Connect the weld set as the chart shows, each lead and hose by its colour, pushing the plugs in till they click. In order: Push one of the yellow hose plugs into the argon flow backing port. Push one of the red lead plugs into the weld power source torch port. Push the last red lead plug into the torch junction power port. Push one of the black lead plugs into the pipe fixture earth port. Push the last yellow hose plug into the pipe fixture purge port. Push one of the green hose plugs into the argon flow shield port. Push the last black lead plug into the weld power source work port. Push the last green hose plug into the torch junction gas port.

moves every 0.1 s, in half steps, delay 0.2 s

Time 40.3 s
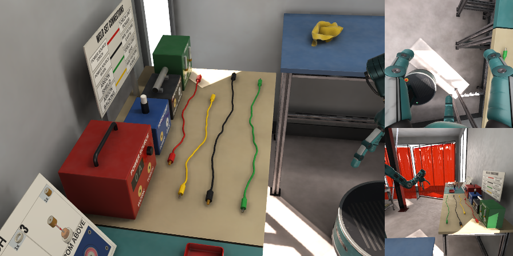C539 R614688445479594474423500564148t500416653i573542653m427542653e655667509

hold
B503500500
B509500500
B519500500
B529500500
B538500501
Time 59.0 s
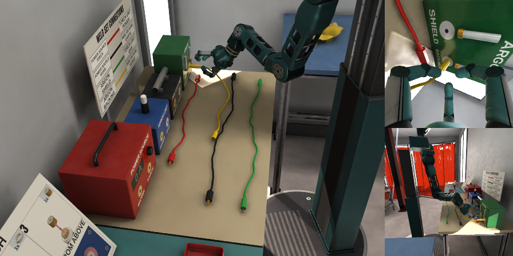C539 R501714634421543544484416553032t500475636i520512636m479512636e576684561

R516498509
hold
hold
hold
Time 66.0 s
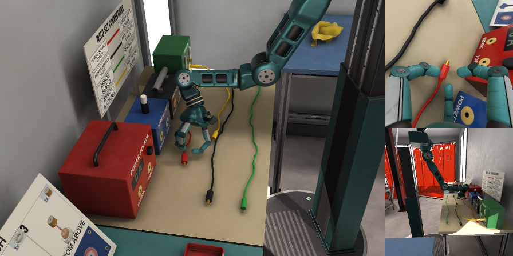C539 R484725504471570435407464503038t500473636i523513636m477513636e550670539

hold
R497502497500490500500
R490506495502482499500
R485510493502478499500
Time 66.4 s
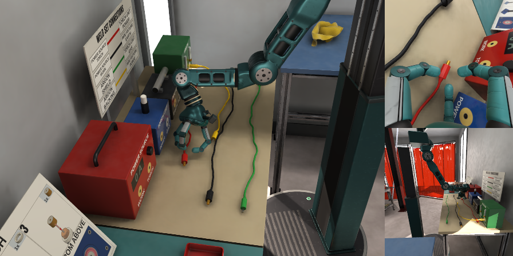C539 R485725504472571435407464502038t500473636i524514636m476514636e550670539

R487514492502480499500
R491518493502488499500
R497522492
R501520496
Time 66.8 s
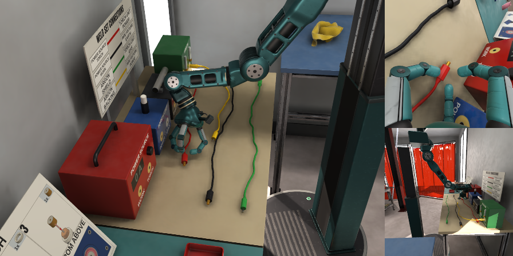C539 R482727503481571432407465488038t500473636i524514636m476514636e541665538

R501514497t500503500i498499500m502499500
R500508500t500505500i496498500m504498500
R500506500t500505500
R498506501t500504500i496498500m504498500
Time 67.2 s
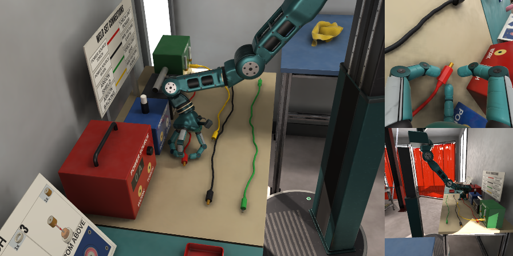C539 R482731502483572432407465486037t500473636i523513636m477514636e538663538

Rt500503500i496498500m504498500
R500506500t500503500i496498500m504498500
R499508498t500498500i496498500m504498500
Ri496498500m499500500
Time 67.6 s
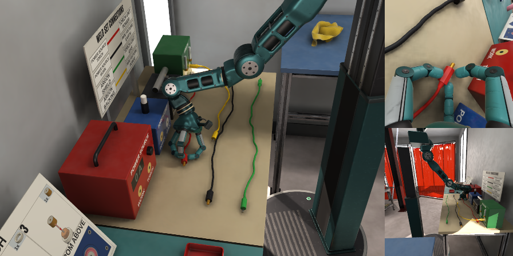C539 R482732502483572432407465486027t500479636i519511636m481511636e538663538

Ri496498500
Ri496498500
Ri496498500
Rt500500501i499500500m500500501
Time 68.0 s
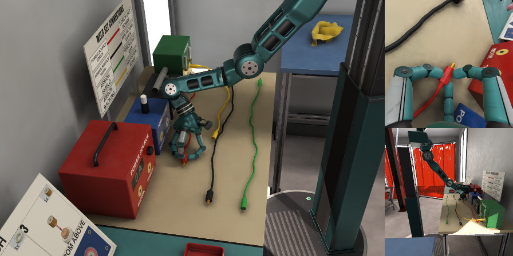C539 R482732502483572433407465487022t500479636i514508636m483510636e537663537

Rt500503499i497498497m504498498
Rt500504499i496498497
Ri495497497m505497498
Rt500504499m505497498
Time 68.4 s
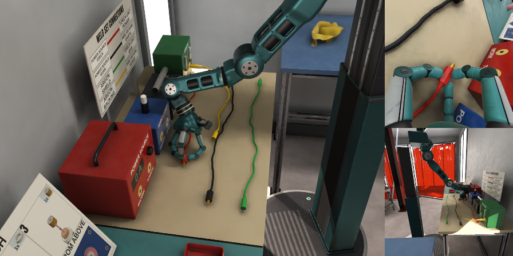C539 R482732502483572433407465486021t500479636i513507636m483510636e537663537

Rt500505498m505497497
Ri495497498m506496496
hold
R500506500t500506496i494497497m508495495
R500502500t500507496m508495494
R500494500i493496497m509495494
R500486500t500508495i493496496m510494493
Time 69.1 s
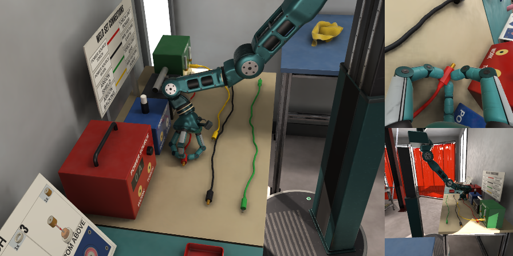C539 R482732502483572432407465486019t500480636i511506635m483510636e538663538

R500480500m510494493
R501482497501506504500i499499500m509494494
R499484492501514510500i500500502m509494494
R497480486505522513500i501501502m509494494
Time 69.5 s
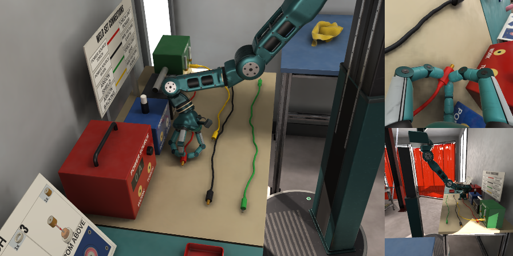C539 R482730502483572433407465486015t500480636i507504633m484510636e539664538

R493474481507530514500t500509494i500500501m510493493
R493474475511538513500t500510493i498499499m511492491
R492478471513544512500t500511492i496498498m512491490
R491482467513548512500i497498498m512491490
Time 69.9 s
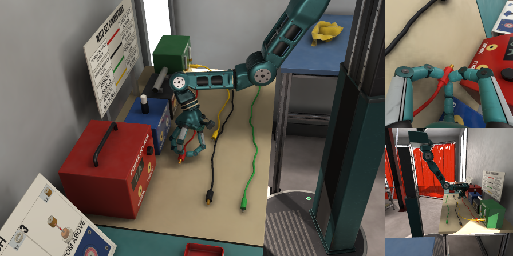C539 R480725499464573441410457502016t500480636i507504634m483510636e553672535

R488486466513550512500m512491490
R488488466513550512500i497498499m512490490
R486488467511548513500i498499499m512490490
R484490467509548514500m512490490
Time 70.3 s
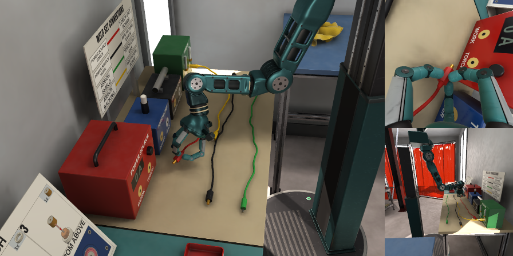C539 R477721493441573466419448527015t500480636i507504634m483510636e562675530

R484494467509550514500m512490490
R485496469507550514500i498499500m512490490
R483498470505550515500i499499500m512489490
R482502473506548517500m512489489
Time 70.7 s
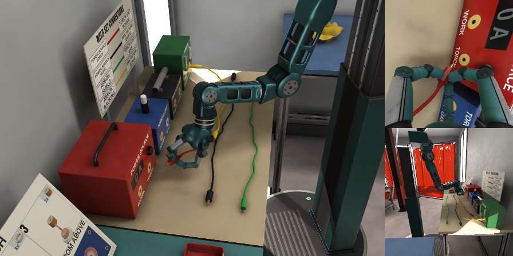C539 R474720488428569491435439546015t500480636i507504634m483510636e564676526

R478504474507546519500m512489489
R478506480506542517500m511489490
R479508484507536514500i500500501m511489490
R483510489507526513500t500511491m511489489
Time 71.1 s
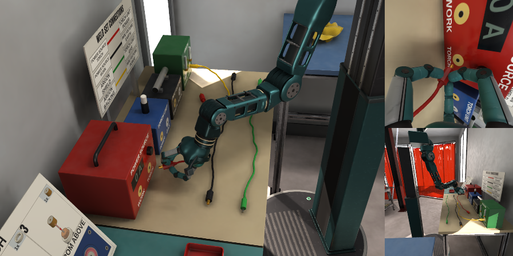C539 R470720483423560521463430561015t500480636i507504634m483510636e562674518

R487508494506518511500m511489489
R495504498m511489490
R499500498t500508495i502501502m507491493
R501500502500500500500m507491493
